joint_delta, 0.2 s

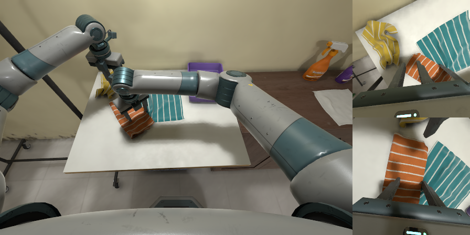R joints 68 -4 -87 88 56 -90 51, 548 183 849, 21 7 -97, 63 -77 8, 77. L joints 69 42 -67 93 74 -97 35, 658 276 925, 4 -2 -100, -21 -98 1, 39. Torso joints 733. Base. Head 0 56. Camera 127 2 1445, 56 0 -83, 0 -100 0

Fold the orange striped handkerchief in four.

R500499497498498499500500 L493532501538495521439500 B500500500 E501499
